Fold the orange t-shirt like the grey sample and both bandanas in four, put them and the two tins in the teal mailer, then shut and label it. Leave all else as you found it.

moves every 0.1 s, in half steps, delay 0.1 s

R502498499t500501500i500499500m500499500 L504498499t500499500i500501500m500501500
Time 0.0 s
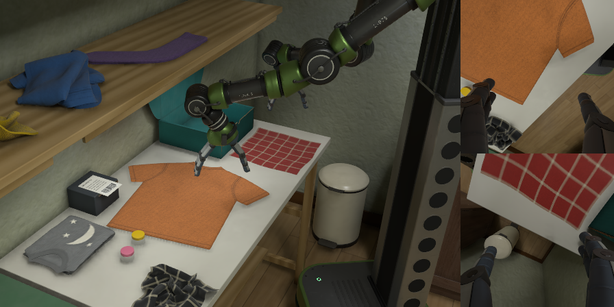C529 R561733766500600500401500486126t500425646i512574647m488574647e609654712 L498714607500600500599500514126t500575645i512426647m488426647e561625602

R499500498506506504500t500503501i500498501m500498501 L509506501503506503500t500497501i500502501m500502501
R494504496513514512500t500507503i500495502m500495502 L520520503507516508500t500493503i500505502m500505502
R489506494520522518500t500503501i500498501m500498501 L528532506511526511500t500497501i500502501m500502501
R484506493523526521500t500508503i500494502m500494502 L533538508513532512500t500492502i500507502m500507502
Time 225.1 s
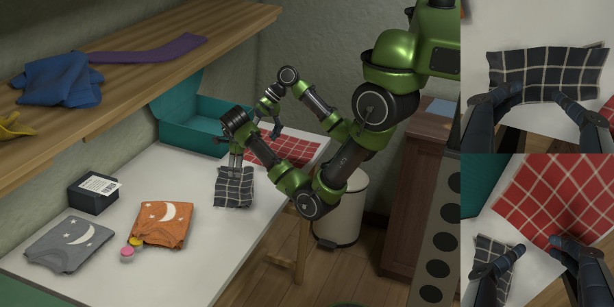C529 R536733697500600500595500532036t500473645i512526647m488526647e617717662 L510740646500600500520500598045t500532646i512470647m488469647e565714573

L500502500
L495518509
L488538518498500501500
L484552524496500501500
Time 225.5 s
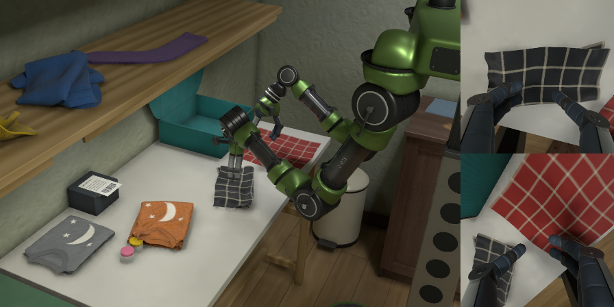C529 R536733697500600500595500532036t500473645i512526647m488526647e617717662 L510742647500600500519500598045t500532646i512470647m488469647e565714573

L482556524496502501500
L486548519
L491536510
L497528503500500500500
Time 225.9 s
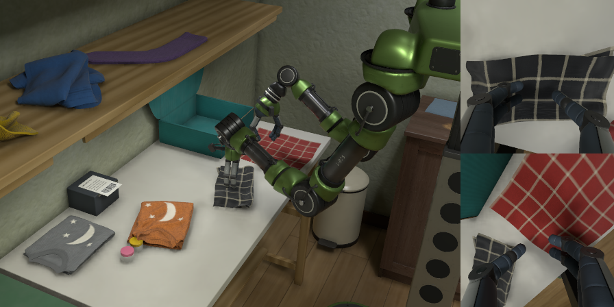C529 R536733697500600500595500532036t500473645i512526647m488526647e617717662 L507750651500600498520502598045t500532646i512470647m488469647e564713575

L500522500
L502516499
hold
hold
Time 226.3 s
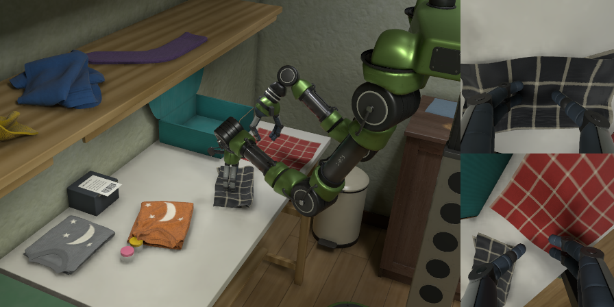C529 R536733697500600500595500532036t500473645i512526647m488526647e617717662 L506754651500600498520502598045t500531645i512470647m488469647e564713575

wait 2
Lt500498500i500503500m500502500
Lt500492499i500507499m500506499
Lt500487497i500511498m500510498
Lt500487496i500511497m500510497
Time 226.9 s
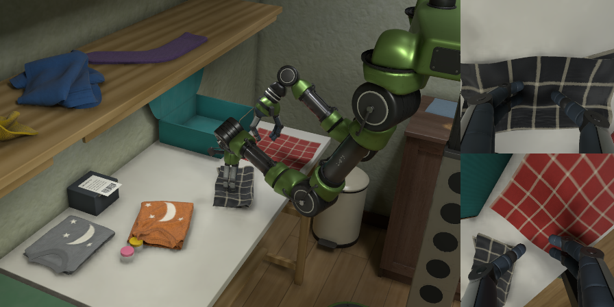C529 R536733697500600500595500532036t500473645i512526647m488526647e617717662 L506754652500600498520502598041t500529645i512472647m488471647e564713575

Lt500489497i500510498m500510498
Lt500496500i500505500m500505500
Lt500500502i500502501m500502501
hold
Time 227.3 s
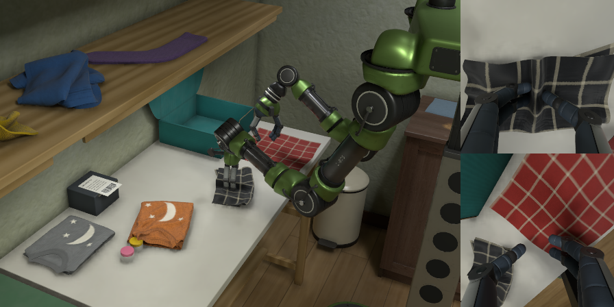C529 R536733697500600500595500532036t500473645i512526647m488526647e617717662 L506754651500600498520502598017t500516642i512482644m488482644e564713575

hold
Lm500500501
L501500497t500501501
Lt500498500i500503500m500503500
Lt500493498i500507498m500507498
Lt500486494i500512496m500512496
Lt500484493i500514495m500514495
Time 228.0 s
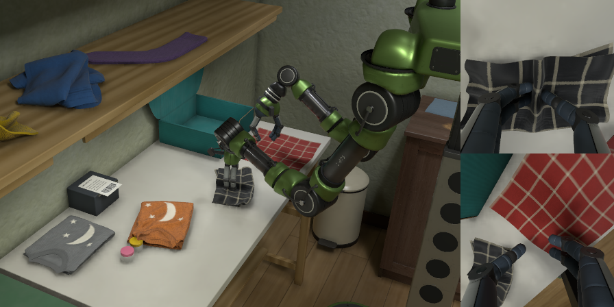C529 R536733697500600500595500532036t500473645i512526647m488526647e617717662 L506754651500600498520502598014t500515643i512484645m488484645e564713575

Lt500487494i500512496m500512496
hold
Lt500488495i500511496m500511496
hold
Lt500487494m500511496
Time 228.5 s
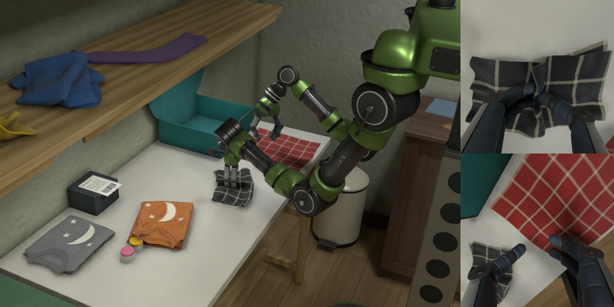C529 R536733697500600500595500532036t500473645i512526647m488526647e617717662 L506754651500600498520502598000t500508641i512491644m488491644e564713575

Li500512495m500512495
Lt500486493
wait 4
L502484499
L502470499
L500458500
L503454501
L503448503502500499500
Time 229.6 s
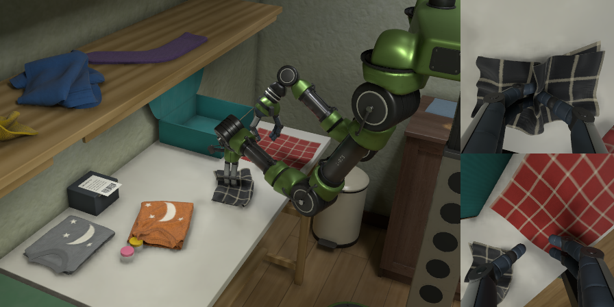C529 R536733697500600500595500532036t500473645i512526647m488526647e617717662 L506751651500600498520502598000t500508641i512491644m488491644e563713576

L505446507506500500500
L504442509508500499500
L504442511508500499500
L504442511507500497500
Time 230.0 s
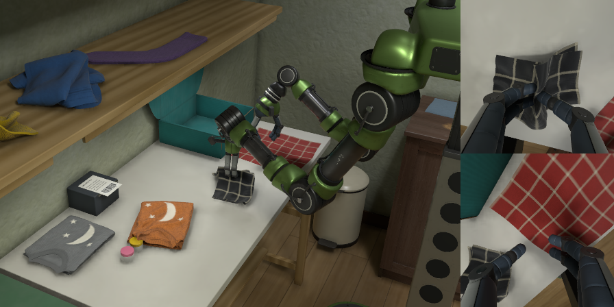C529 R536733697500600500595500532036t500473645i512526647m488526647e617717662 L507742652500600500520500598000t500508641i512491644m488491644e562712577

L506442510507500497500
L506442510509500496500
L507440512510500498500
L507440512510500498500
